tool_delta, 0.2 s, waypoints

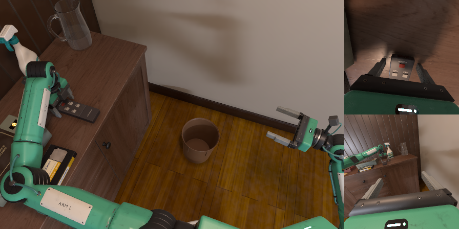R 365 721 414, -86 7 50, 50 4 86, 110. L -434 841 554, 2 100 0, 33 -1 94, 86. Camera 1639, 1 85 52, 100 -1 0

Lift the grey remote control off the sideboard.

R500500500500500500500 L500500501500500500460
